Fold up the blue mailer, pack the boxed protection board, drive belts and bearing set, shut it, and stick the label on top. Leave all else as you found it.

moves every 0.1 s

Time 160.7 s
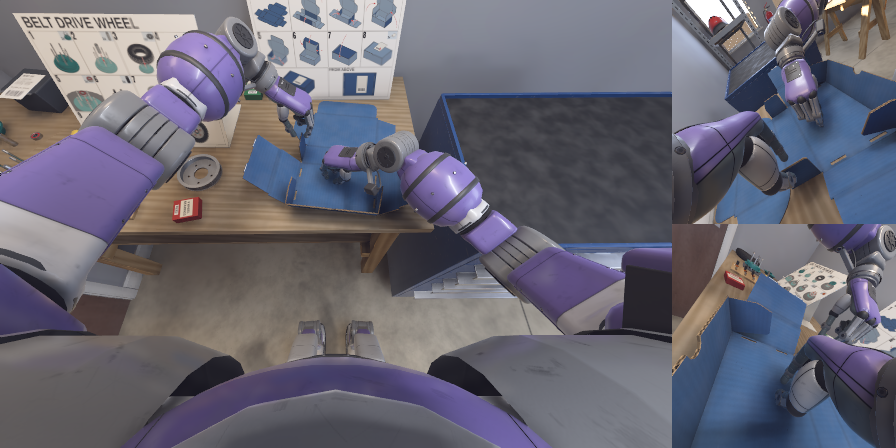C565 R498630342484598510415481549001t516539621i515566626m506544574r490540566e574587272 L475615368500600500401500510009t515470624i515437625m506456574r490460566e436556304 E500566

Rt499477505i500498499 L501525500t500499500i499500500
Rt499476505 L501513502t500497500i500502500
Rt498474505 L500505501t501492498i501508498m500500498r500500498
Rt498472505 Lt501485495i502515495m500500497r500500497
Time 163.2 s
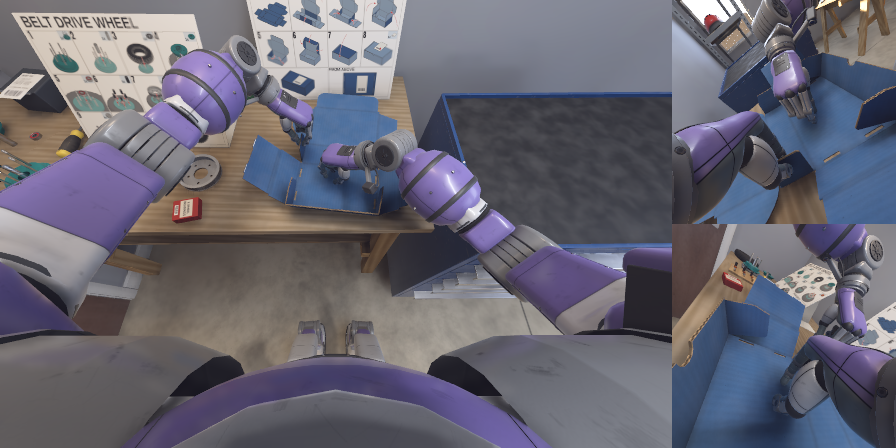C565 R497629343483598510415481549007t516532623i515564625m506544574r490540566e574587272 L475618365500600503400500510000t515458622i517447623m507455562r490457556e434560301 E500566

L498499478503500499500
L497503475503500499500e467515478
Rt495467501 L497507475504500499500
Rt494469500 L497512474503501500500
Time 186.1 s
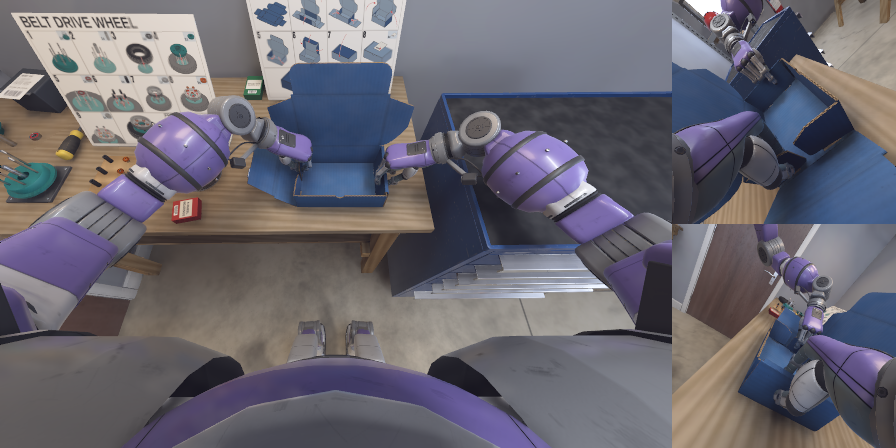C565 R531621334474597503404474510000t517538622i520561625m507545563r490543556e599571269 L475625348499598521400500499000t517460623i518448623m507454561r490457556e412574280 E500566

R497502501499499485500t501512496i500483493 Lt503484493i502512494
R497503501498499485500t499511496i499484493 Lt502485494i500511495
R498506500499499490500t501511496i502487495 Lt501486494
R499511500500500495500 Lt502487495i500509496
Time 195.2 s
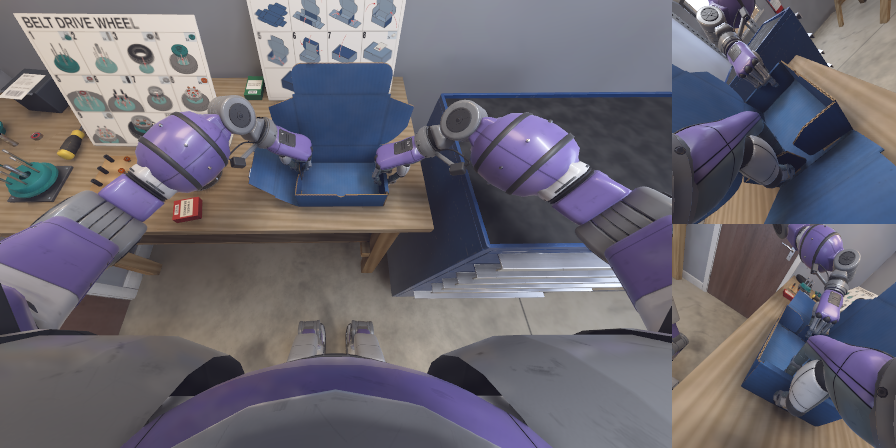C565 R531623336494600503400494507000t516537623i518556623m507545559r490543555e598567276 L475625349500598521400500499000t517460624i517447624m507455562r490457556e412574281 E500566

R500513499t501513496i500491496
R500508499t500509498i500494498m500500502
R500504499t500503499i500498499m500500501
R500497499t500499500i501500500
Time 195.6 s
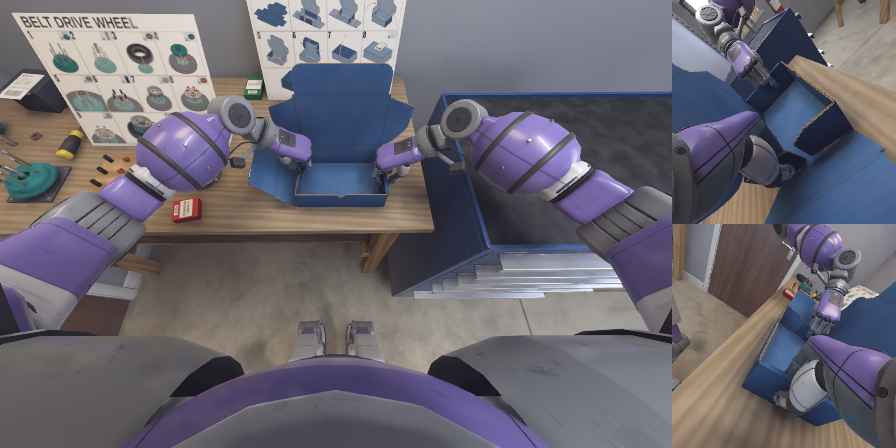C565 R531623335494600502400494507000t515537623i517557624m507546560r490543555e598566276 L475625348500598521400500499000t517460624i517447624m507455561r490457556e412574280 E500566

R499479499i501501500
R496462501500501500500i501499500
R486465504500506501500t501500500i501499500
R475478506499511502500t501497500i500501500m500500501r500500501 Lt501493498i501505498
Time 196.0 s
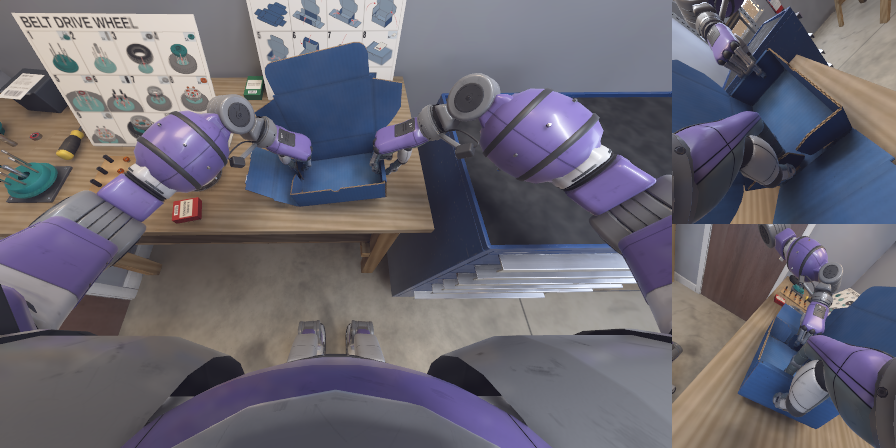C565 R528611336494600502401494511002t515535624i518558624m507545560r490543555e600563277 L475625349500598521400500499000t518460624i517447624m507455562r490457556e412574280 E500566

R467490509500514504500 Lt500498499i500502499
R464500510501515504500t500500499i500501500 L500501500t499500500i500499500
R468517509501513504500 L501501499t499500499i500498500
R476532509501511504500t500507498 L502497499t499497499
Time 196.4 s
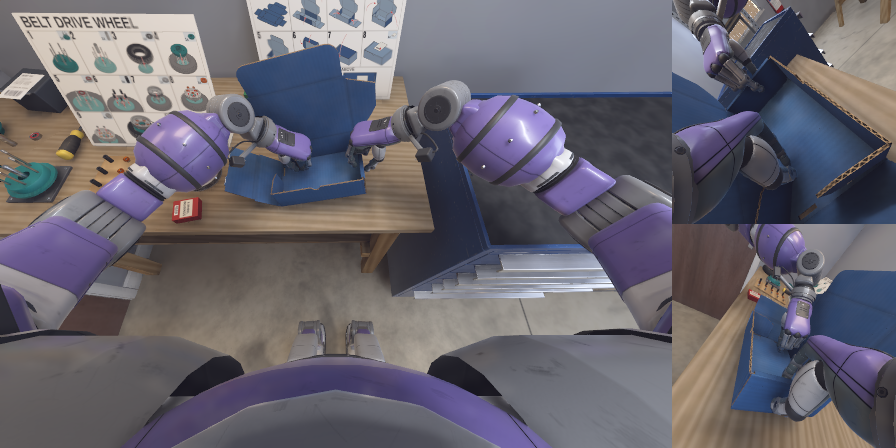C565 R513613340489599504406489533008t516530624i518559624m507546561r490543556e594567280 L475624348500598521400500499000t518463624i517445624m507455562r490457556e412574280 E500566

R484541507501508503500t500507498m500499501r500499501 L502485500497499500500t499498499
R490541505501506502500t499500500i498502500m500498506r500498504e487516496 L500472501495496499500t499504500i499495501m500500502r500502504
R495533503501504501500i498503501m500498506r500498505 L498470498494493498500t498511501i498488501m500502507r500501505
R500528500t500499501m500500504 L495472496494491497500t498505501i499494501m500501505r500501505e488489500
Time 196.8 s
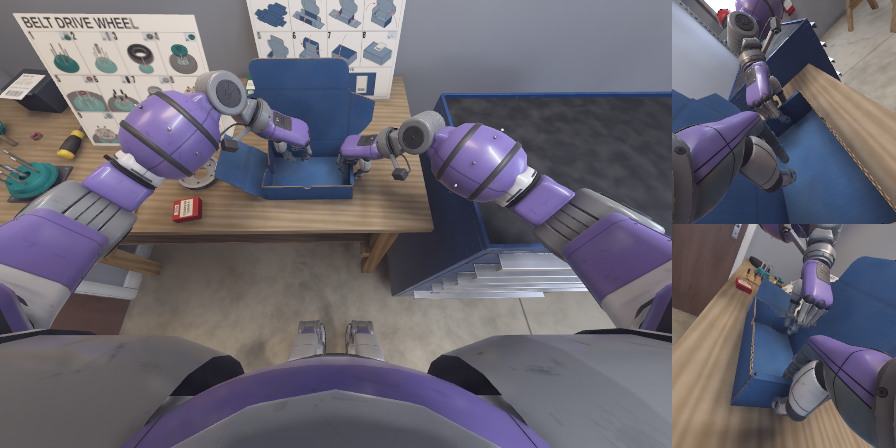C565 R508623344486599508410484540009t515528624i516562625m507544560r490541561e589573280 L475613348500599514400501491007t516469624i516437625m507456567r490458560e410571283 E500566

R502533498m499500506 L494475495494488496500t498508500i499492500m500501507r500501505
R500501502499500500500 L500504503500501500500t499503500i499498500m500500505r500501505
R500501503499500500500t501505500m499499510 L503515507t499508500i499493500m499500505r500501504
Rt501504500m500500507 Lt500506500
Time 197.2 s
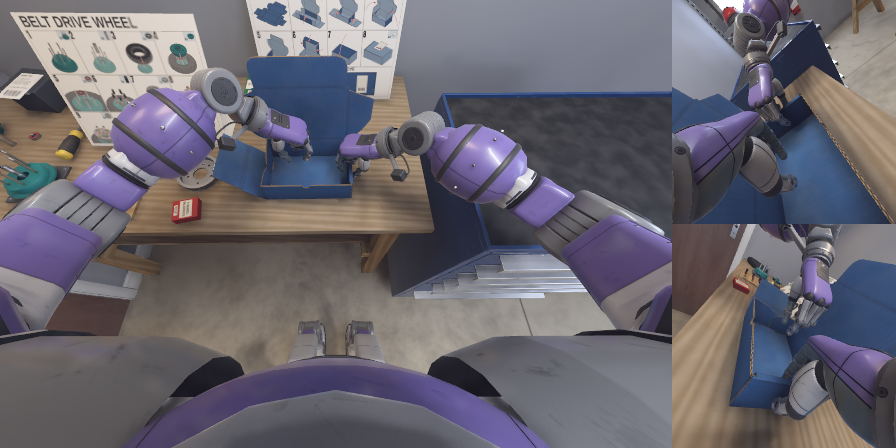C566 R508622344485598510410482540010t515528625i516562625m506543565r490541562e588573278 L475612347501599513401502490017t515475624i515431625m506457573r490459565e409570281 E500566

R501504500m500500507 Lm500500502
Rt501504499m500501507 Li500498500m500500501
Rt501504499i500499500m500501507 L500500500
R501505499498494498500 L500489496
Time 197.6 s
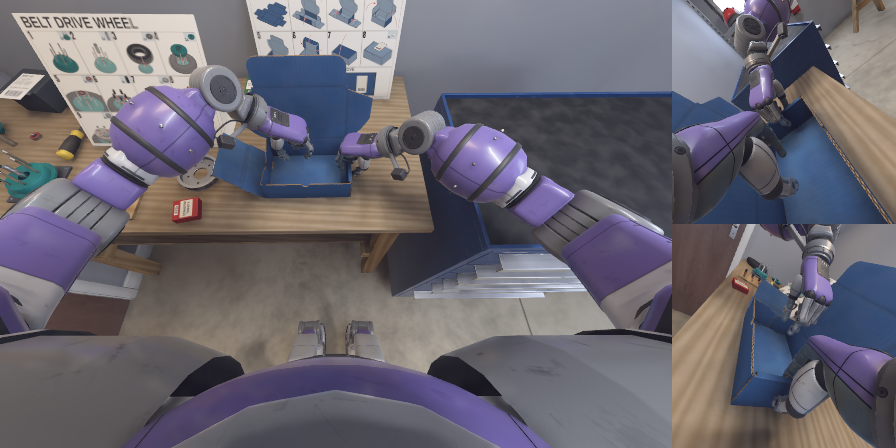C565 R508622345485598510410482540007t515531624i516562625m507543568r490541562e588573279 L475612348501599514401502490021t515478624i515428625m506457574r490460566e409570282 E500566

R501504500497487496500t501504499 L499476490t500501500i500499500
R501503501497484495500t501503499m499500504 L495475487499494499500
R501503501497483495500t500501500 L491485486498487497500t500501500i500499500
R501502500497482495500 L488489485497483496500
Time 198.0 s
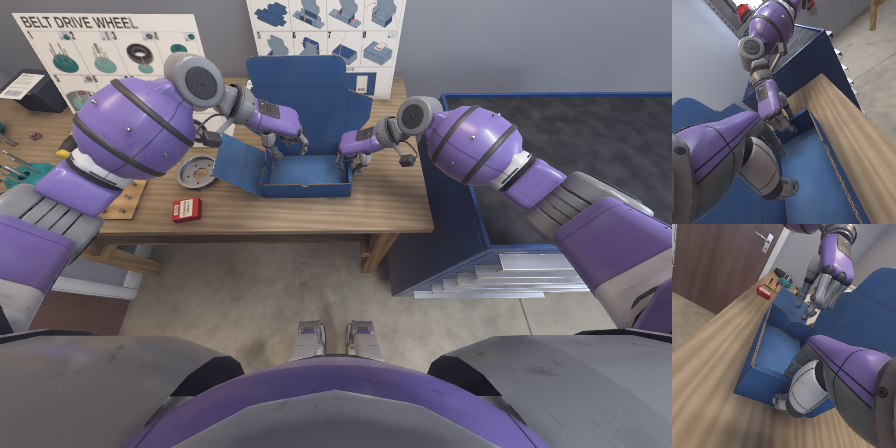C565 R509622344490599503402489517004t516534624i516562625m506543570r490541562e585570285 L472602341501599512403504477022t515479624i515427625m506457574r490460566e402567278 E500566

R502501500497483495500t499499501m500501507r500500505 L486490484497483496500t500501500i500499500
R501501500498489497500t500503501i500496501m500501505 L487490485498483497500
R501502500t500503500i500496500m500501503 L487490484497483497500t500502500i500499500
R510503495t500505500i500495500m500500501 L487490484497483496500i500499500
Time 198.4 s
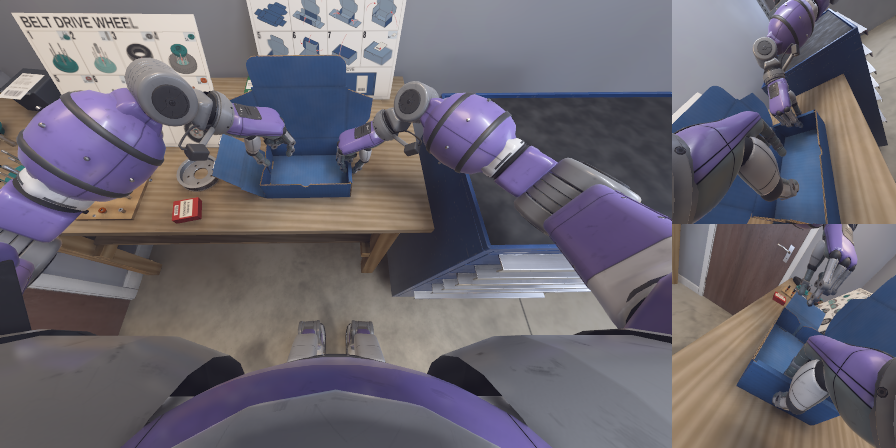C565 R509621344493600500400493505001t516536624i516560626m506544573r490541566e581568289 L466597334504600509412508453024t515480624i515426625m506457574r490460566e394565268 E500566

R522503491499500499500t500505500i500498499 L487490484498483496500t500502500i500499500
R530503488 L487489484498483496500i500499500
R531503488t500502499i501494498r500500499 L488490485497484497500
R531503488499501500500t500506497i502488497m500500499r500500498e522494484 L492494490498489498500
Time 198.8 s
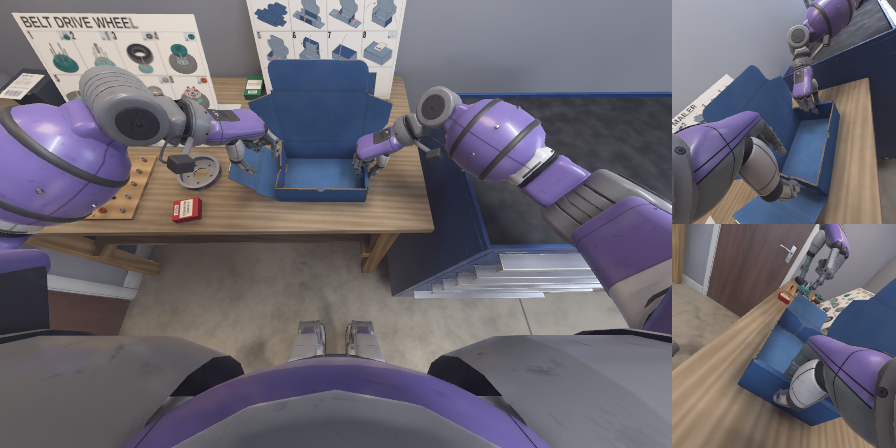C565 R519621340493600500400493505000t515538625i516560626m506544573r490541566e590568283 L461593328507599508426510434026t515481624i515425625m506457574r490460566e386561259 E500566

R531503488t501512495i503484495m500500497r500500497e522493484
R531502488t501514495i502484495m500500497r500500497
R529502488i502486495m500500497r500500497
R530501489500501500500m500500497r500500497
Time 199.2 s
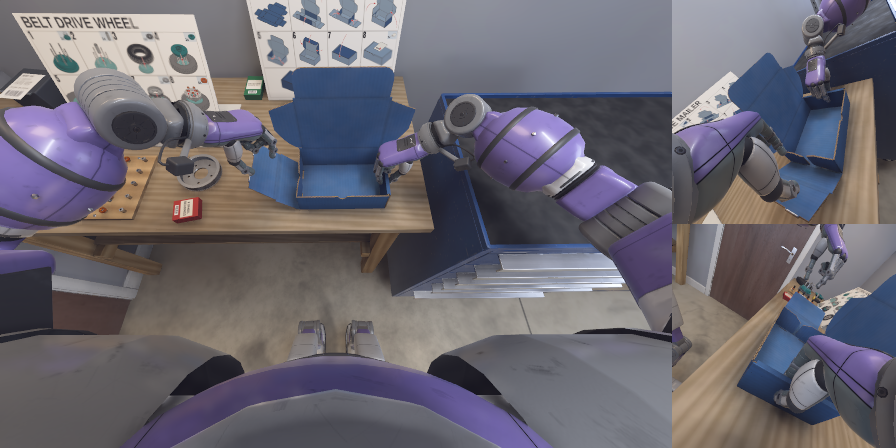C565 R532622336493600500400493506000t515538624i516557626m506544570r490541563e599565276 L461593327507599507428510431026t515481624i515425625m506457574r490460566e386560258 E500566

R530502488t502511496i502488495
R520501492t501505498i501495498m500499500r500500501
R508501497t500499500i500501500m500500502
Ri500501500
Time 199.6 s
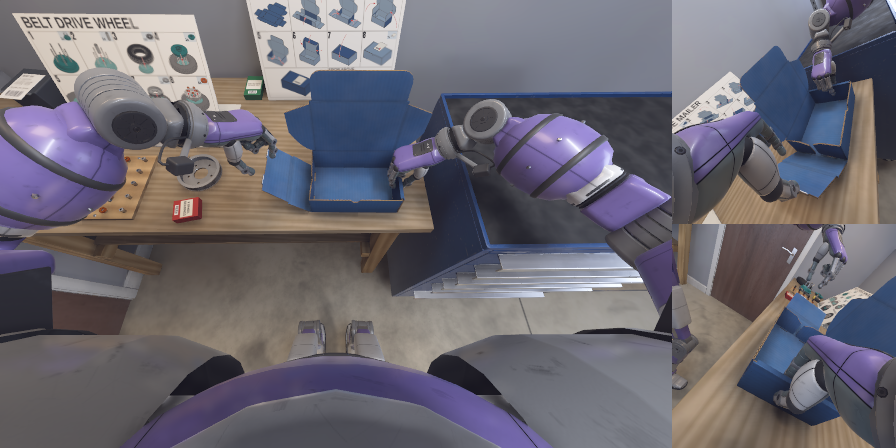C565 R540622332493600500401493507000t515537624i516559626m506543570r490541562e604563271 L461593327507599507428510431026t515481624i515425625m506457574r490460566e386560258 E500566

Rt500498500i500501500
R500501500t500498500i500502500
Rt500495500i499505500
Rt500490500i499511499m500500502r500500502
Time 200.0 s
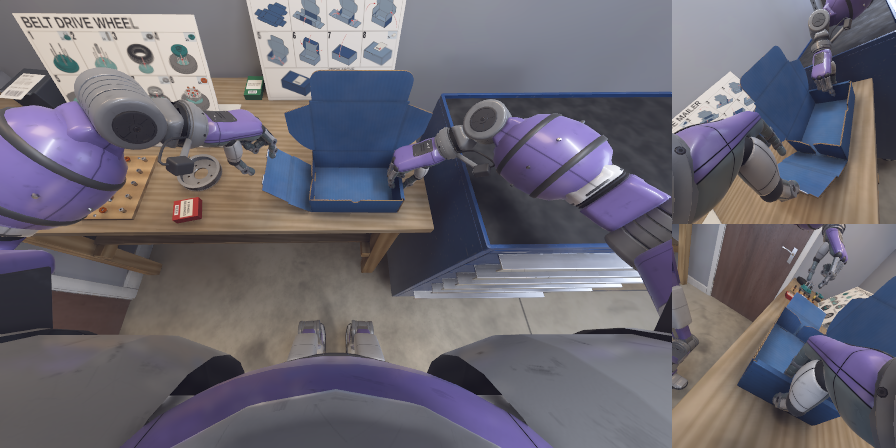C565 R540622332493600500400493507005t515533624i516562626m506544570r490541563e604563272 L461593327507599507428510431026t515481624i515425625m506457574r490460566e386560258 E500566

Rt500489500m500500503r500500503
Ri500507500
Ri500502500m499500504
Rm499501504
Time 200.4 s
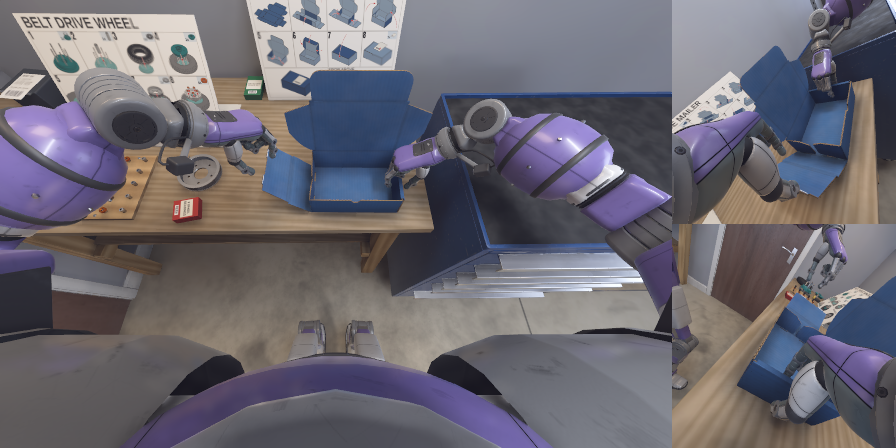C565 R540622332493600500400493507018t515524624i515571625m506543572r490541565e604563272 L461593327507599507428510431026t515481624i515425625m506457574r490460566e386560258 E500566

R500501500m500501505
R500490500
R499476500m500501504
R500467501m499500500
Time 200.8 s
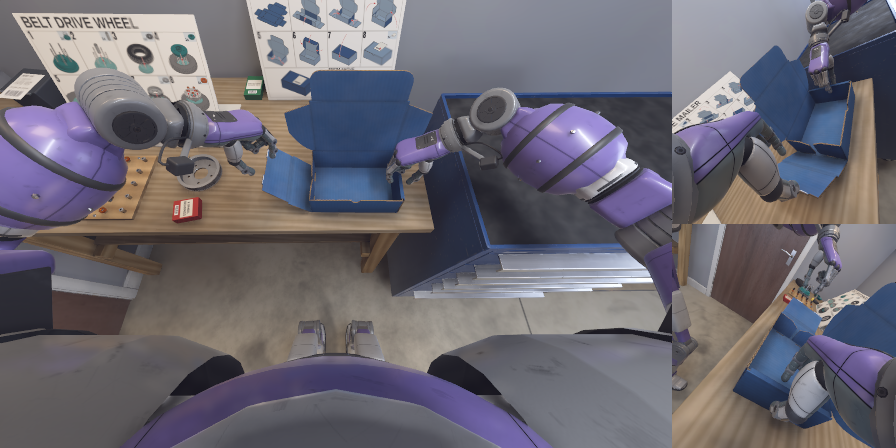C565 R540617332493600500400493507019t515523624i515571625m506544576r490541565e605561271 L461593327507599507428510431026t515481624i515425625m506457574r490460566e386560258 E500566

R500467500m500500498
R500478500
R500492500
R500499500
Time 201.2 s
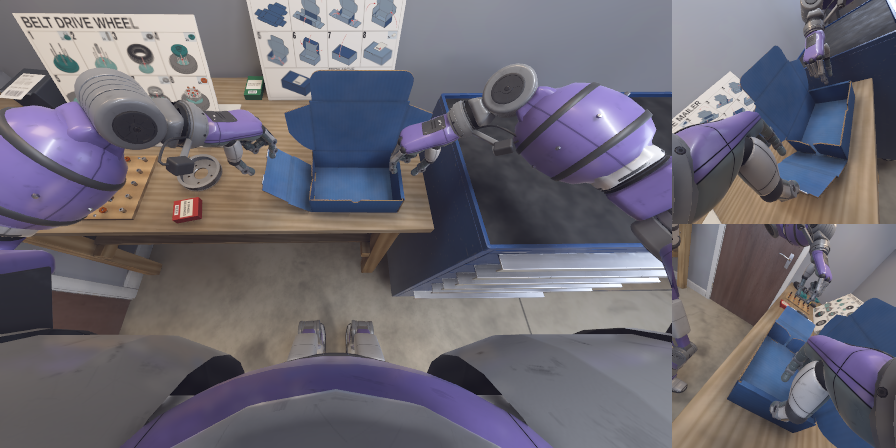C565 R540607332493600500400493507019t515523624i515571625m506544575r490541565e607558272 L461593327507599507428510431026t515481624i515425625m506457574r490460566e386560258 E500566

hold
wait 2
L500500499
R501500500 L500500498
hold
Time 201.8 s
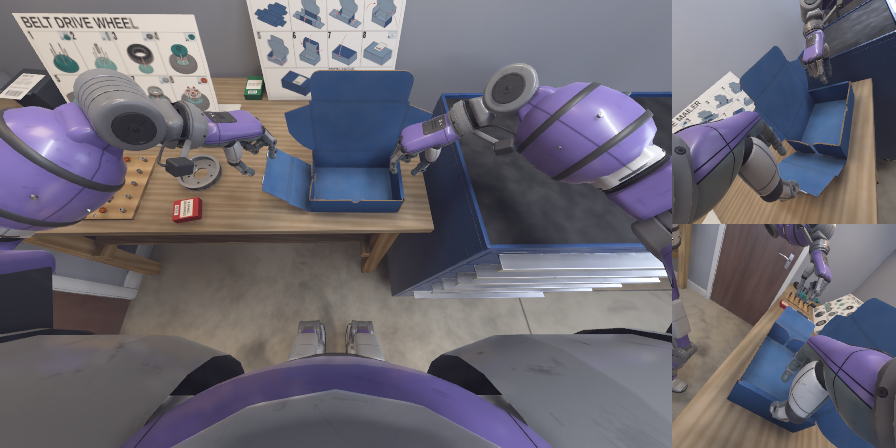C565 R540607332493600500400493507019t515523624i515571625m506544575r490541565e607558272 L461593327507599507428510431026t515481624i515425625m506457574r490460566e385560257 E500566

hold
hold
R485500503500507501500t500503500i499497500 L495504500500498500500i500499500
R470501507501514502500i500498500m500499499e494504505 L491507500500497500500t500501500
R466505507501515502500t500501500i500500501 L489509500500497500500
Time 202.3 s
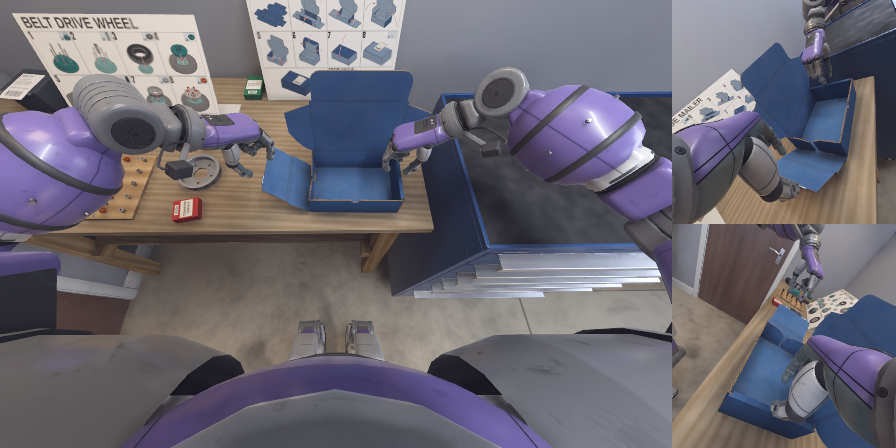C565 R534607334492600501402492517016t515525624i515569625m506544574r490541565e605559273 L459594327507599508430510429026t515482624i515424625m506457574r490460566e384559256 E500566

R468511507501515502500t500501500i500498500 L489510500500497500500i500499500
R473525506501513503500t500503499i500496499 L489509500500497500500
R477534506502511503500t500501501i500497500m500500501 L490509500500497500500
R481539505501509502500t500499500i500499500 L490509500500496500500
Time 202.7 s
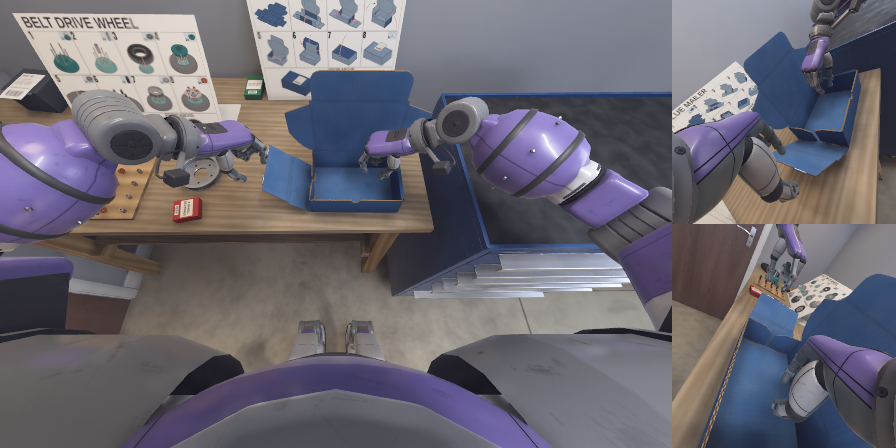C565 R522617337489599504408488536013t515527624i515566625m506543574r490541565e600566274 L454599327507599508433510426027t515482624i515424625m506457574r490460566e383558252 E500566

R486535504501506502500t501504499i501496499m500501499r500500499 L489509501500496500500t501501500i500499500
R493528502501504501500t501500500i499500500m500501500r500500501 L489509501500497500500
R498522500t500504500i500497500m500500499r500499500 L491511500500498500500t500501500
R500516500t500505499i500495499m500500497r500500497 L496522500500500499500
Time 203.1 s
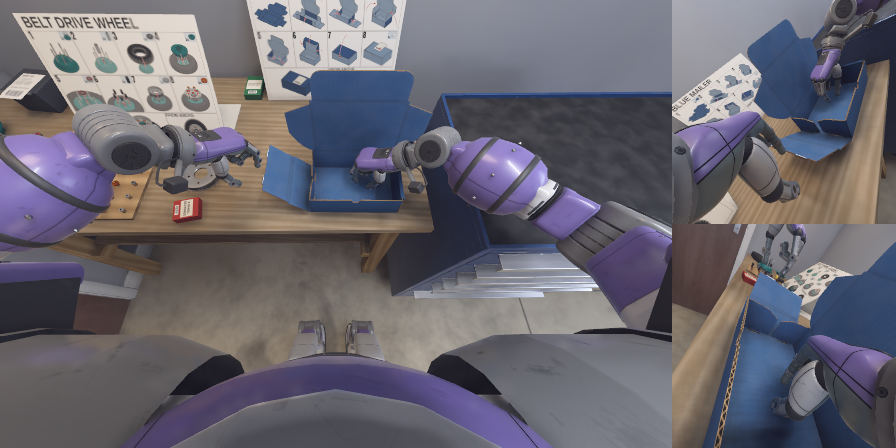C565 R518629339487599506410486542011t516528624i515565625m507544573r490540566e595572274 L449603327507599508437510423028t515483624i515423625m506457574r490460566e381557249 E500566

R500515499r500500497 L502531501502504498500t500501500
R500516499t499505499i501496499m500500497r500500497 L510520502504510496500
Rm500500497r500500497 L516502503506514494500t500502500i500499500
Ri500499500m500500497 L520496503506515493500t500501500
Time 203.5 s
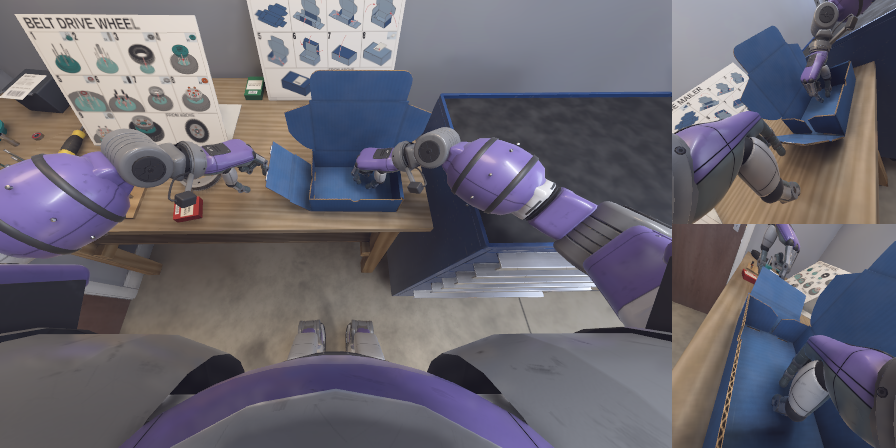C565 R519630340488599506410487542006t517531622i516559624m507544569r490540562e595572275 L453609329514598513429519433028t515484624i514425625m506457574r490460566e383559250 E500566

Rm500500497r500500497 L523496503505516493500t500501500i501495500
R497514499m500500497r500501498 L523497503504517493500i502494501
Rr500501498 L520491506505517492500t500501500i501496500
Rm500501498 L519492505504516492500
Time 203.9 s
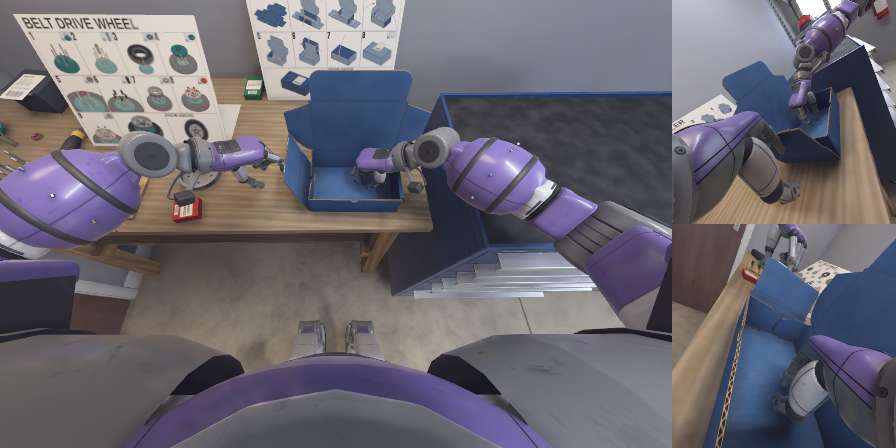C565 R518630339488599505410487542005t517532622i516559624m507544566r490541559e594572275 L461607329527595516419531451031t515485624i515420625m506457574r490460566e385563253 E500566

Rr500501499 L521494506504516491500t500502500i500497500
L522497506504516490500i499498500
L522500507504515490500t500503500i499497500
L522505507503515490500
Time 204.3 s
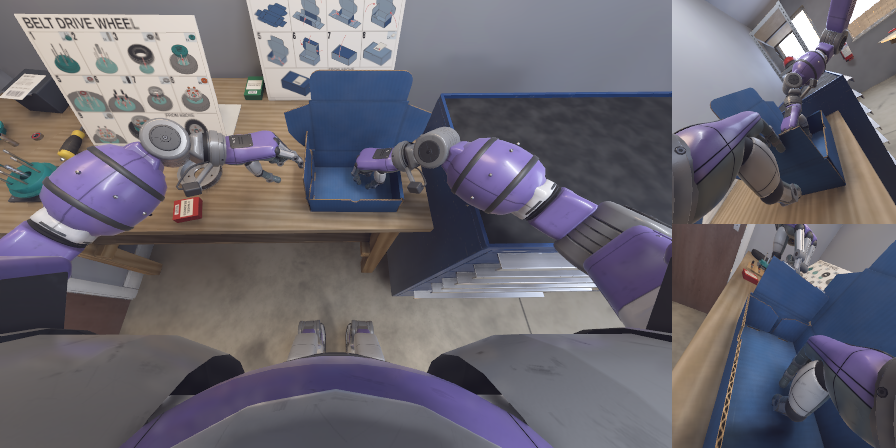C565 R518630339489599505410487542006t517531622i516559624m507545565r490542558e594572275 L473605331545588512415547476035t515487624i515418625m506457574r490460566e393572259 E500566

L523509507502515491500t500503500i500496500
L528515507501513493500t500503500i500495500
L531519507500511497500
R498514499 L523516506500506506500i500495500
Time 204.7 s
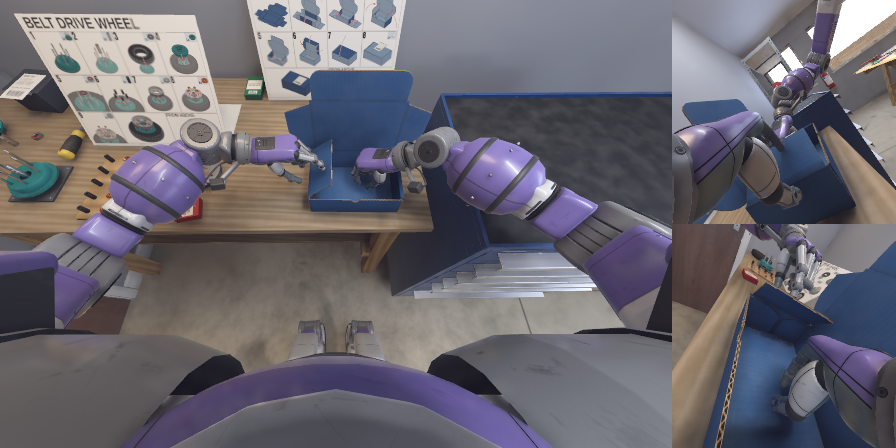C565 R519630339489599505410488542006t517531622i516559624m507545565r490542558e595572275 L483610332556583505418556492038t515490624i515417625m506457574r490460566e407580268 E500566

L512511505499502514500t500499500i500498500
L506507503499500518500
L504507503499499519500t500497500i500502500
L503508502499500519500i500505500
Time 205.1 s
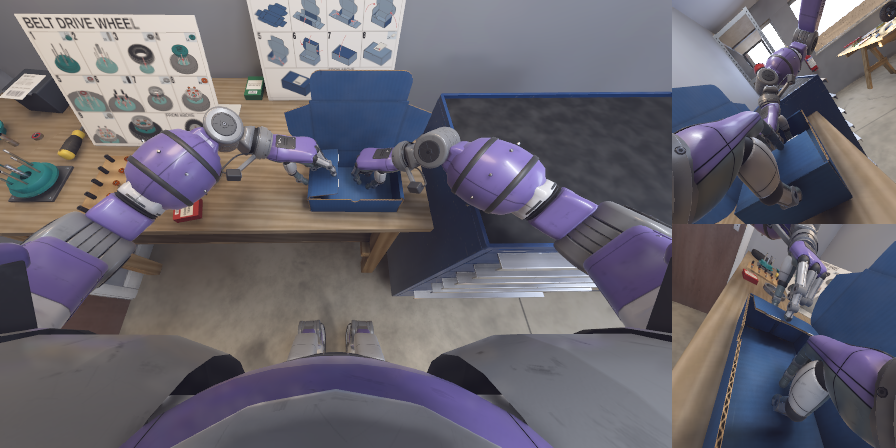C565 R519630339489599505410487542006t517531622i516559624m507545565r490542558e594572275 L489615333535594502407535495040t515489624i515413625m506457574r490460566e408576274 E500566

L502509502499500519500t500495500
L500509502499500516500t500501500i500506500
L498508502499500513500i500506500
L498508502499500509500
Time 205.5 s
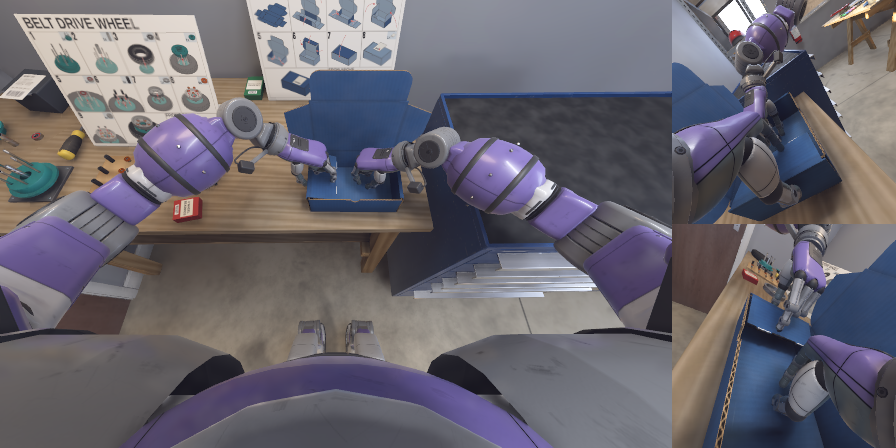C565 R519630339489599505410487542005t517531622i516559624m507545565r490542558e594572275 L488618333512599500401512494037t515488624i515417625m506457574r490460566e410573280 E500566

L498507502500500506500i500508500
L497507501500500504500t500499500i500502500e499496503
L496506501500500503500t500494500i501506500m500500498r500500499
L495505502t501492500i502507500m500500497r500500497
